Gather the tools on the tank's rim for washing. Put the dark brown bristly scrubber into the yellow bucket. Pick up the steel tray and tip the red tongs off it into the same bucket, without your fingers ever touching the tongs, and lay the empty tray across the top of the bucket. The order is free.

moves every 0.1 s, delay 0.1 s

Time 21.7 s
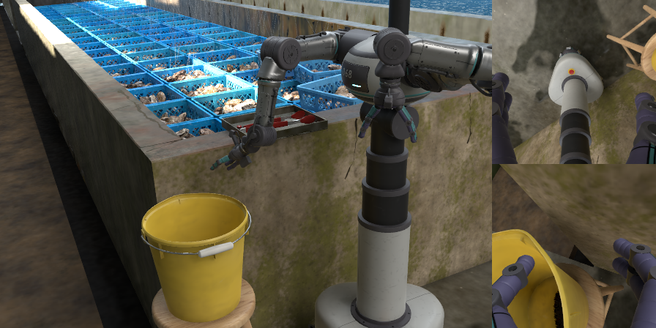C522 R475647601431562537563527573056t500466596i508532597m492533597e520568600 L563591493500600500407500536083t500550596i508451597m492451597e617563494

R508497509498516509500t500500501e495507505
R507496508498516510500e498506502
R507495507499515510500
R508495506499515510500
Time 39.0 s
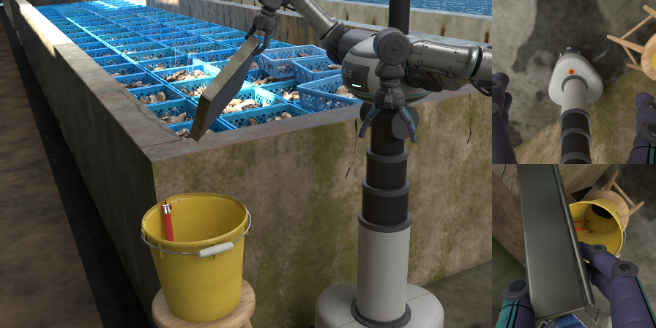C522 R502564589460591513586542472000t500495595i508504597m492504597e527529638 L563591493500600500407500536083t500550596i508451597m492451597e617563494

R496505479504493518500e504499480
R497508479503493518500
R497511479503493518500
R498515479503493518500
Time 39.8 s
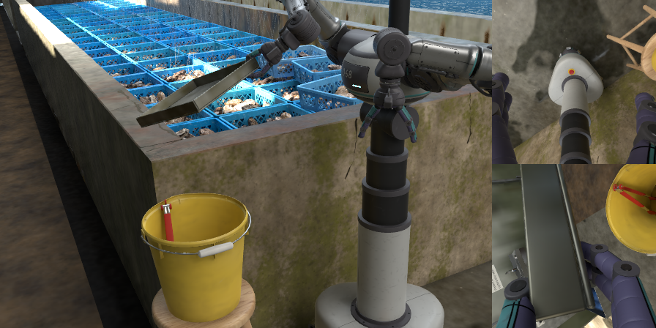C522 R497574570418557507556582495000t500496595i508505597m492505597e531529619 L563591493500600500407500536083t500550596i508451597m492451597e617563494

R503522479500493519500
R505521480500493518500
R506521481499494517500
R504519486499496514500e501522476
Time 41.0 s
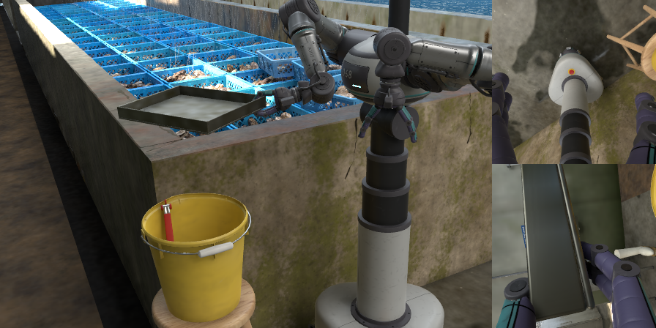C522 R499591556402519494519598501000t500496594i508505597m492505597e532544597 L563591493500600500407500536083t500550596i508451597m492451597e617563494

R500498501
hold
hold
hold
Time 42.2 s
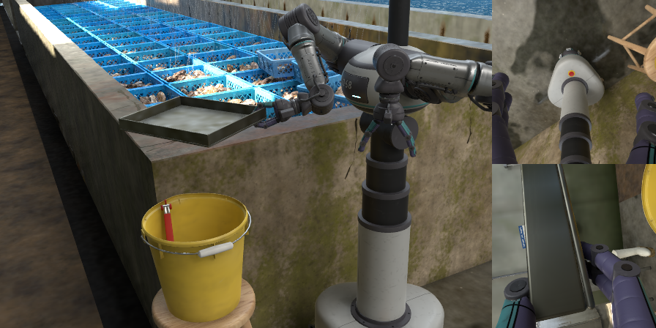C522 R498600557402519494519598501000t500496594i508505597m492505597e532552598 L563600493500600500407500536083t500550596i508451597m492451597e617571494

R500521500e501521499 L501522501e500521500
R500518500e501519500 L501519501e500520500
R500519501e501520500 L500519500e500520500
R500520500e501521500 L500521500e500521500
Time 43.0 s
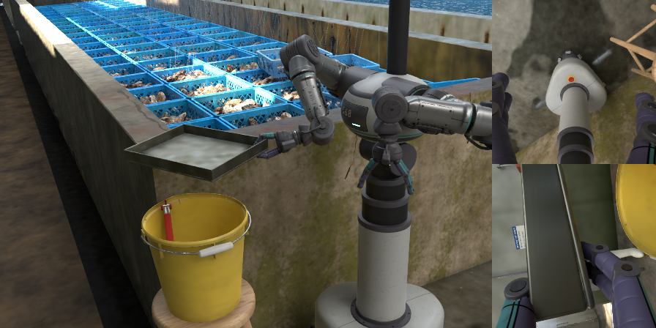C522 R499619557402519494519598501000t500496594i508505597m492505597e532571597 L564620493500600500407500536083t500550596i508451597m492451597e618590494

R500519501e501520500 L500520501e500520500
R501520501e501521499 L500521500e500521500
R501521500e501521499 L500521500e500521500
R500520500e501520499 L501520500e500521500
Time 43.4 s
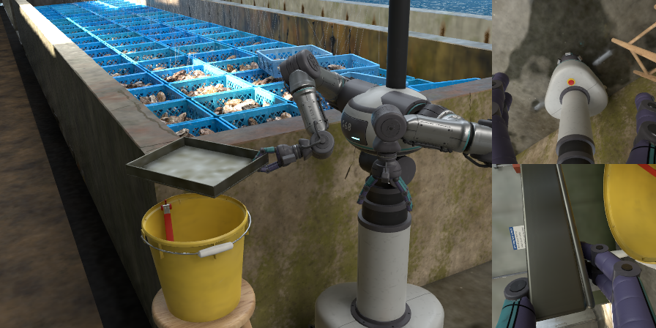C522 R499629557402519494519598501000t500496594i508505597m492505597e532581597 L563629493500600500407500536083t500550596i508451597m492451597e617600494

R500518500e501519500 L501518500e500520500
R500518500e501519500 L500519500e500520500
R500519500e501520500 L500521501e500520500
R500519500e501520500 L500520501e500521500
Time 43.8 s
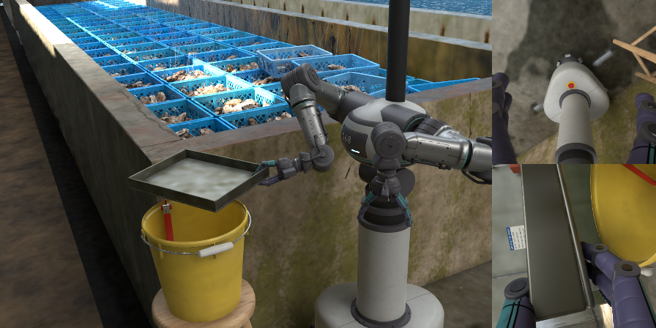C522 R498638557402519494519598501000t500496594i508505597m492505597e532590597 L564638493500600500407500536083t500550596i508451597m492451597e617609494

R501519500e501520500 L500519500e499521500
R501520500e500521500 L500521500e500521500
R500519500i500470474m500472477e500520500 L500520500e500520500
R500515501e501517501 L501516500e499518500
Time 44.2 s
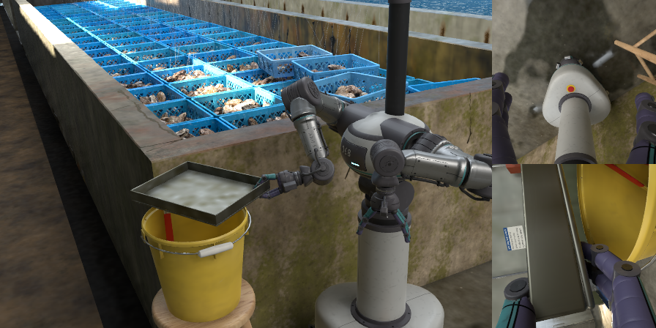C522 R499647556402519494519598501000t500496594i508505597m492505597e532599597 L563647493500600500407500536083t500550596i508451597m492451597e617618494

R500511501e501513502 L501511500e499515500
R501506500e501509501 L500506501e499509500
Re501503499
R500500500
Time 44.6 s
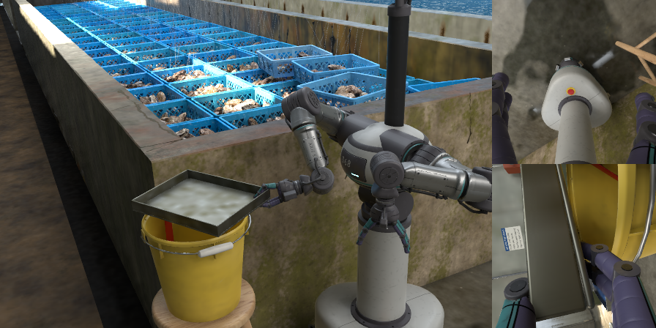C522 R498652557402520494519598501000t500496594i508505597m492505597e532605598 L563652493500600500407500536083t500550596i508451597m492451597e617624494

hold
hold
hold
R501507501499500502500
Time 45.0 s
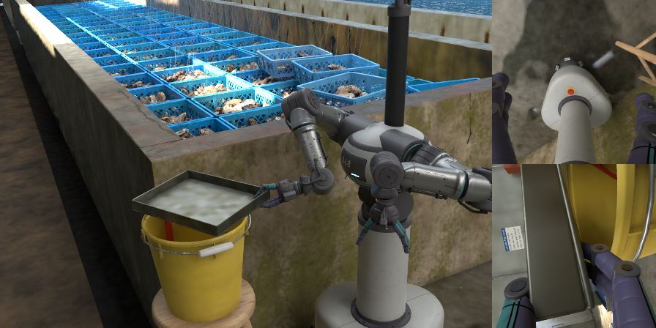C522 R498652557402519494519598501000t500496594i508505597m492505597e532605598 L563652493500600500407500536083t500550596i508451597m492451597e617624494

R501514501498500502500
R501515501498500502500
R501514501e494513497
R501512501499500502500e492514499
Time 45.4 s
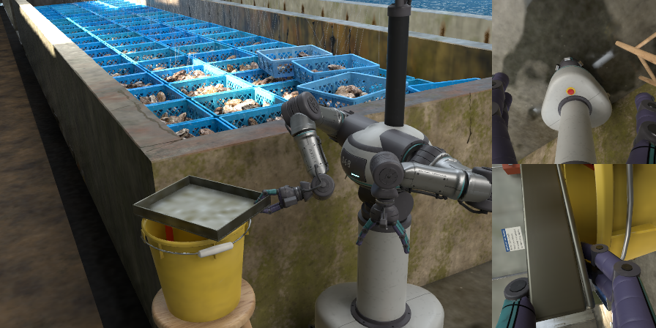C522 R499657557402519494519598500000t500496594i508505597m492505597e532608596 L563652493500600500407500536083t500550596i508451597m492451597e617624494

R500509501e494511499 L500500500
R500504500
hold
hold
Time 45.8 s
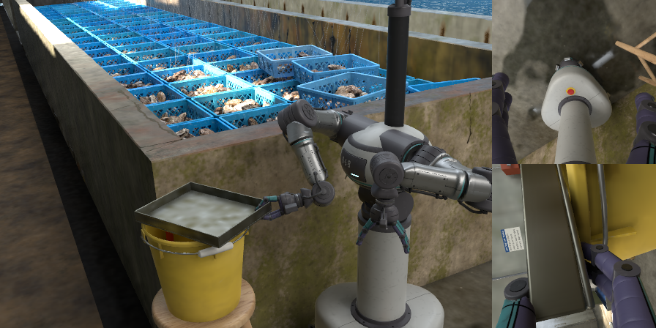C522 R499662557402519494519598499000t500496594i508505597m492505597e529613596 L563653493500600500407500536083t500550596i508451597m492451597e617624494

hold
R500499500500500500500t500512493i500481488m500482489
Rt500501499i500498499m500498499
Rt500499500i500501500m500501500
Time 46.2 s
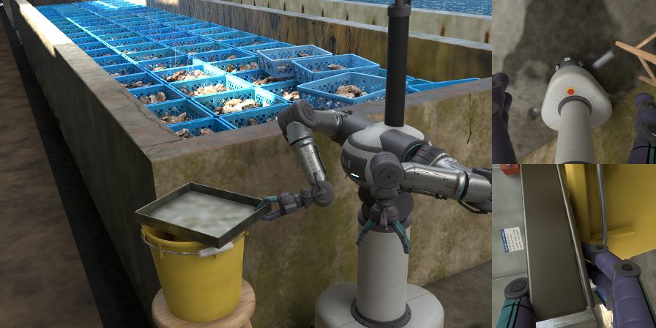C522 R499662557402520494520598499000t500496594i508505597m492506597e529613596 L563653493500600500407500536083t500550596i508451597m492451597e617624494

hold
Rt500499500i500499499
Rt500498500i500499499m500499499
Rt500495500i500502499m500502499
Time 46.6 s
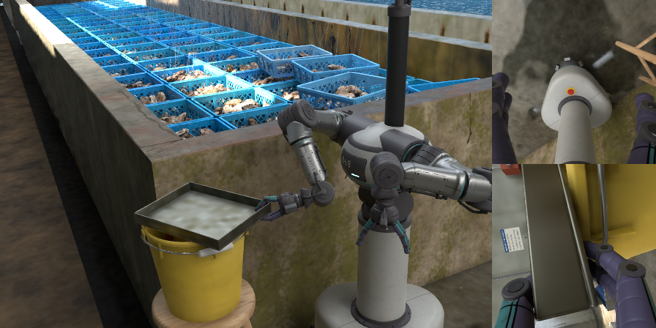C522 R499662557402519494519598499003t500495594i508509598m492509598e529613596 L564653493500600500407500536083t500550596i508451597m492451597e617624494

Rt500490501i500507499m500507499
Rt500490501i500509498m500508498
Rt500493501i500507499m500506499
Ri500503500m500502500
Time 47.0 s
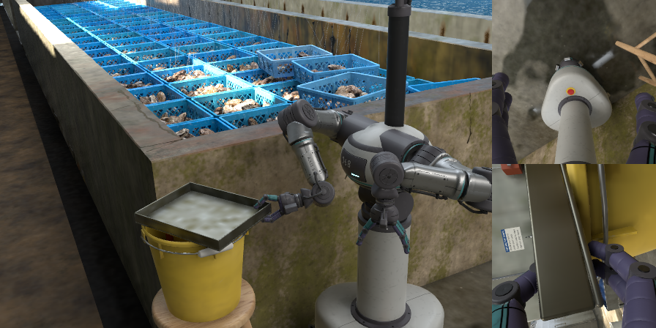C522 R499661557402519494519598499019t500485595i508516596m492516596e529613596 L564653493500600500407500536083t500550596i508451597m492451597e617624494

Ri500500501
Rt500495500i500503500m500503500
R500499501m500503500
R500498501i500502500
R500497500t500495500i500504500m500505500
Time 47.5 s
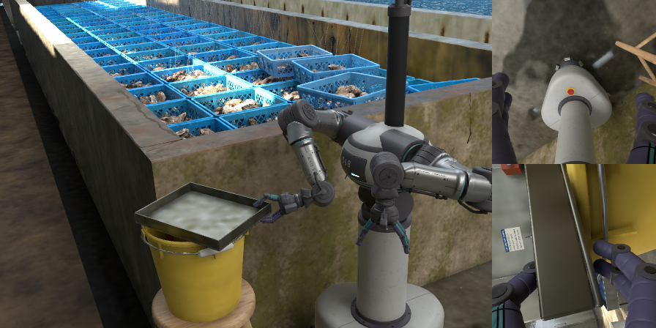C522 R499661557402519494519598499028t500481596i508519597m492519596e529613596 L564653493500600500407500536083t500550596i508451597m492451597e617624494

R500497500t500497500i500503500m500503500
R500498500t500494500i500506500m500506500
R505497501t500498500i500503500m500503500
R515495502t500495500i500505500m500505500
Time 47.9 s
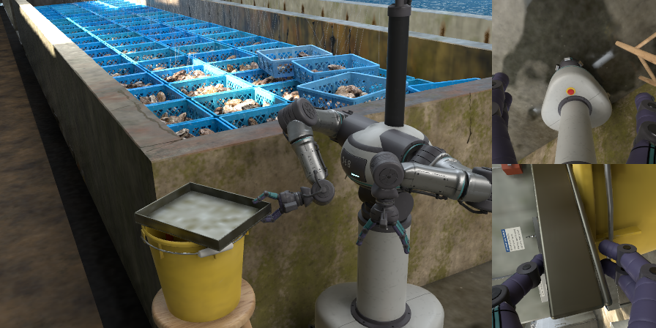C522 R499660557402519494519598499036t500476596i508523597m492523596e529612596 L564653493500600500407500536083t500550596i508451597m492451597e617624494

R524493503t500494500i500506500m500506500
R528492503
R527490502500500499500e508495497
R523483499501500498500e506491501
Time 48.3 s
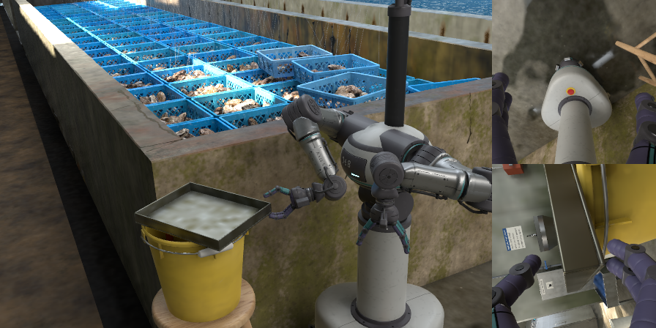C522 R508658558402519494519598499048t500470596i508529597m492529597e533609594 L564653493500600500407500536083t500550596i508451597m492451597e617624494

R516474496501499497500e506485506
R506465492501499497500e504481512
R498459489501499497500e503480515
R494457488e503481514
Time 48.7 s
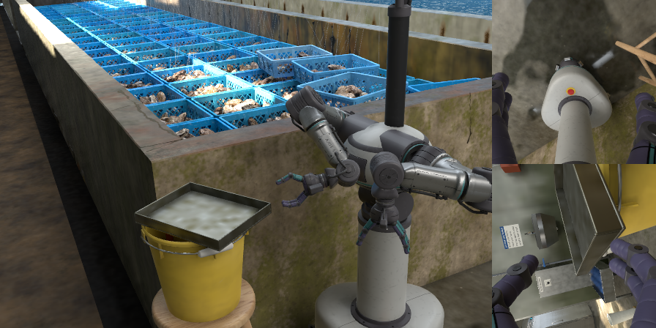C522 R515647556403523493523597500050t500469596i508530597m492530597e535603597 L564653493500600500407500536083t500550596i508451597m492451597e617624494

R494459489501500499500e503485511
R495466491501500499500
R496476493500499499500
R498488497
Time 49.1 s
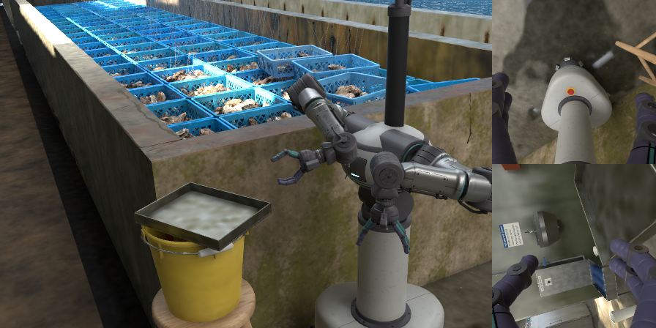C522 R512630551404526493525597502050t500469596i508530597m492530597e537596602 L564653493500600500407500536083t500550596i508451597m492451597e617624494

hold
hold
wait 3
R500501500
hold
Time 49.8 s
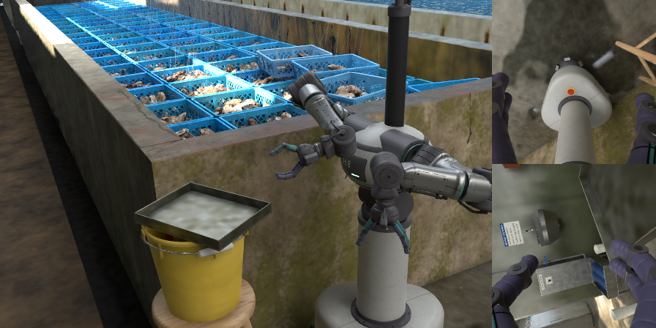C522 R512627550404526492526597502050t500469596i508530597m492530597e537595603 L564653493500600500407500536083t500550596i508451597m492451597e617624494

hold
hold
hold
hold
